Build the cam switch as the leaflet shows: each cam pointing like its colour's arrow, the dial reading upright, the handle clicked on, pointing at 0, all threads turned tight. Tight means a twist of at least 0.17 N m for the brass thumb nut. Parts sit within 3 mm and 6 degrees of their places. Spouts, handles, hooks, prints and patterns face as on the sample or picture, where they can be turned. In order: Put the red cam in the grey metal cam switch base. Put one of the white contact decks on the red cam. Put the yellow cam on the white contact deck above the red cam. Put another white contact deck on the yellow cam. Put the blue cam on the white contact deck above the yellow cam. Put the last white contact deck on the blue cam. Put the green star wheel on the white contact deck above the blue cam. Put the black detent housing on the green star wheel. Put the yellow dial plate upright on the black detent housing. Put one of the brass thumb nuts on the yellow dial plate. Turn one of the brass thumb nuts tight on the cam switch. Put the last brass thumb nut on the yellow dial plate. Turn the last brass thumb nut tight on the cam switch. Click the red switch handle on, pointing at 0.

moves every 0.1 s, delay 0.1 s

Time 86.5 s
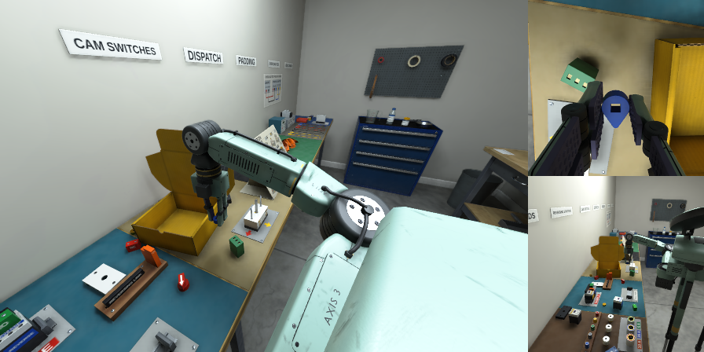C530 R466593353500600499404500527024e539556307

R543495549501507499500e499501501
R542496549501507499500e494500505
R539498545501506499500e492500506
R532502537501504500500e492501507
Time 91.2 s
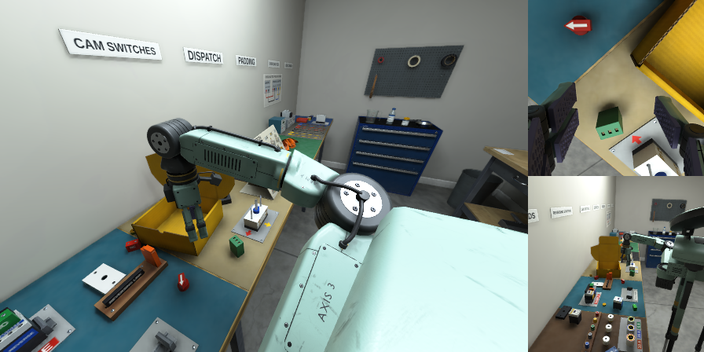C530 R450591338500600501461500592072e533548307

R442512482499521500500
R439514486500521501500e449508524
R440514489501520501500e448510521
R438515490500520501500e445505515
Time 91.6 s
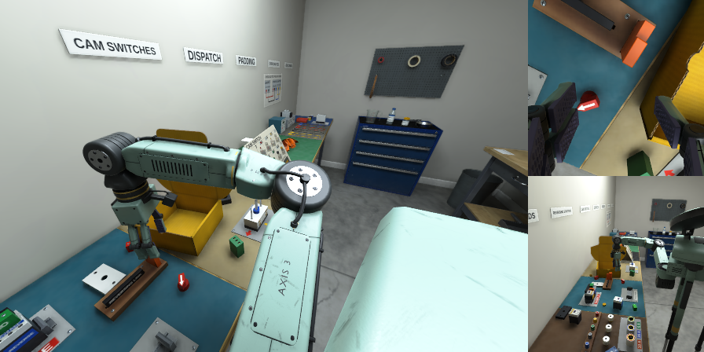C530 R425596329501600500492500600072e513548317

R439515492500520501500e444500509
R441518492501519501500e446507507
R445523492501517501500e448520508
R458532495500513501500
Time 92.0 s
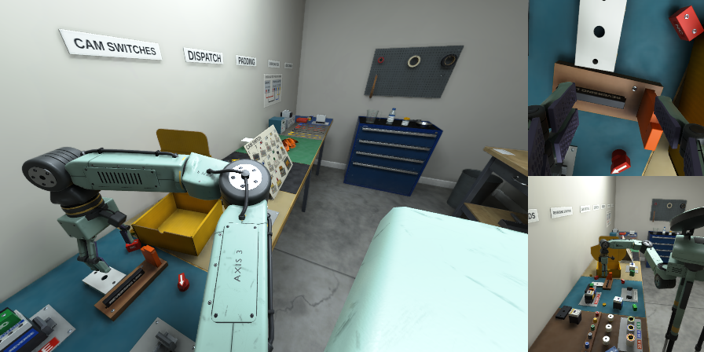C530 R396604324501600500524500597072e482553322

R474537497500508501500
R488533499501504501500
R496523500
R499511501
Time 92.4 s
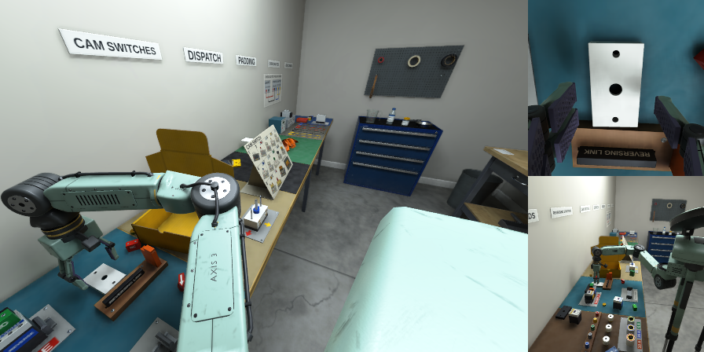C530 R386616322501600500534500594072e476559324

R500503501500500501500
hold
hold
R501507500
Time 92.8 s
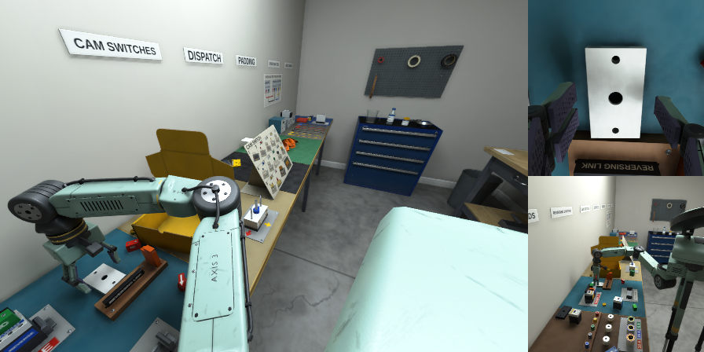C530 R386619322500600500535500594072e476561324

R501513499e501503501
R501516499e501504501
R501513500e500504501
R500508500
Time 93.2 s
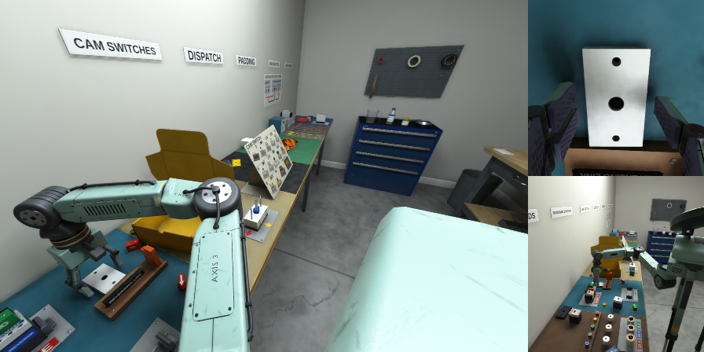C530 R386623322500600500535500594072e476562325

hold
hold
R500499500500500500477
hold
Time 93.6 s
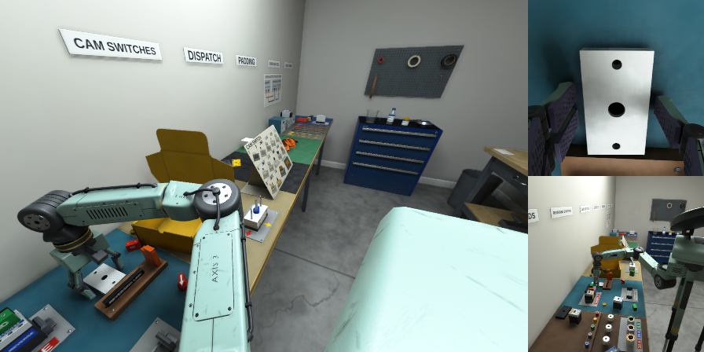C530 R386625322500600500535500594072e476563325

hold
hold
hold
hold
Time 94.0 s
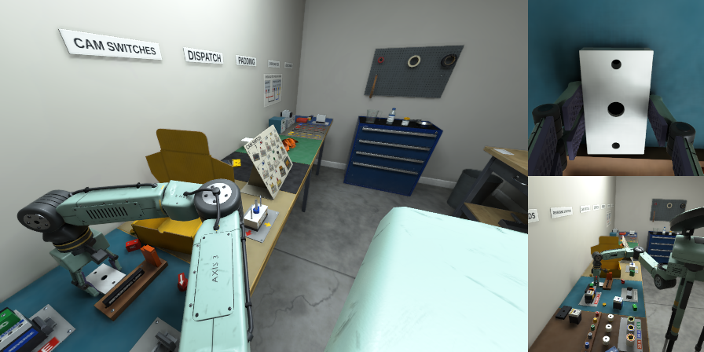C530 R386625322500600500535500594056e476563325

hold
R500500500500500500492
hold
hold
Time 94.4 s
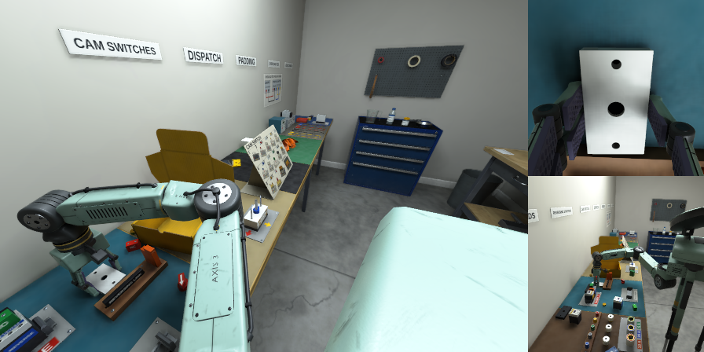C530 R386625322500600500535500594056e476563325

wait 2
R500492500
R501481500
R501466501
R504455502500499500500e503478494
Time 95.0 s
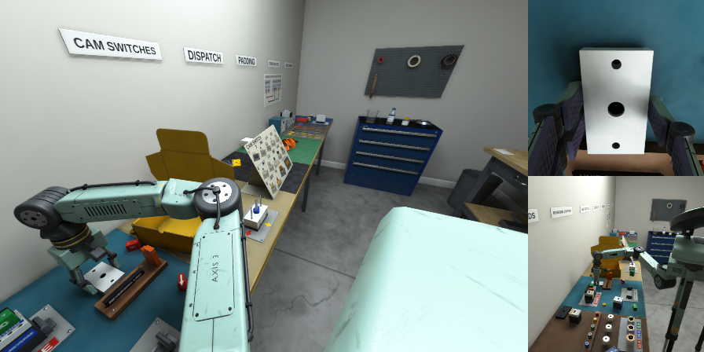C530 R386622322500600500535500594056e477561325

R518452505500494500500e515477495
R533455508500489500500e529481496
R547468511499485499500e541491498
R555479514499482499500e549497497
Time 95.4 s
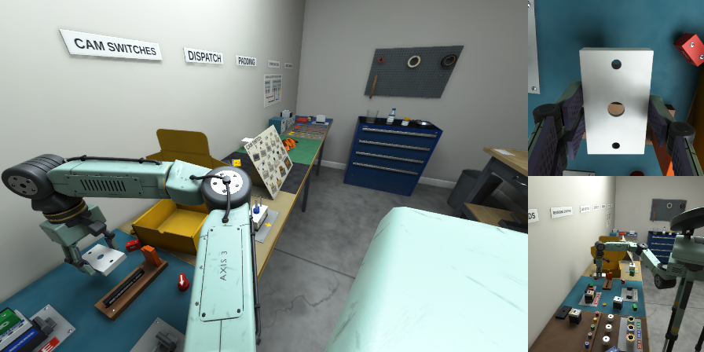C530 R394602324499600500526500596056e484553323

R558485515500481499500e552503496
R560486516500480499500e552505493
R561486517500480499500e551507491
R561486517499480499500e549508488
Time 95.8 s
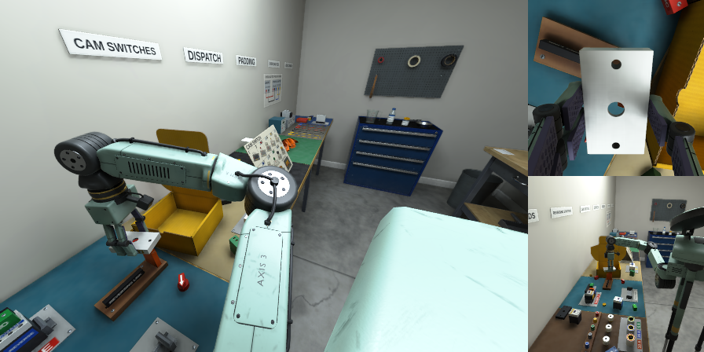C530 R418594331499600501499499600056e506553321

R559488518499480499500e546498482
R558489521500479499500e543495479
R559489525500478499500e539496478
R557492528500478499500e533497479
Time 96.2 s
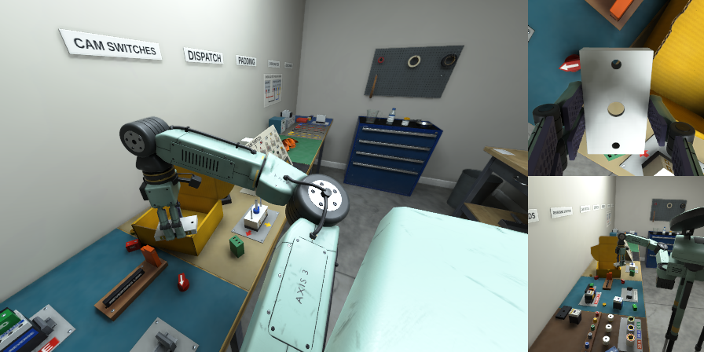C530 R443588339500600500469500595056e526554314

R554495532500477499500e527497481
R552498537500477500500e521496483
R549501542500477500500e513502491
R545504546501476500500e506509500
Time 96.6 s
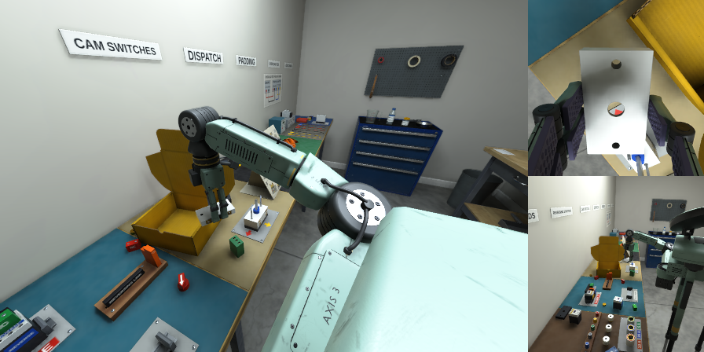C530 R466586353500600499439500580056e538552306

R540507547501476499500e499503502
R537508547501478499500e494498504
R533510543501480499500e492503507
R526514535501483500500e493509509
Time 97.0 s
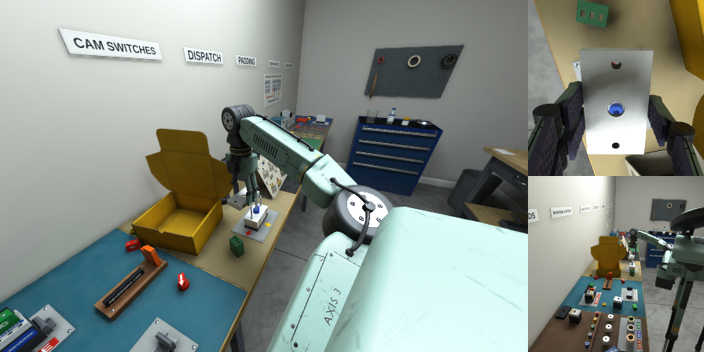C530 R486588375500600499414500551056e538555307

R516517522501490500500
R506516510501496500500
R500511503501498499500
hold
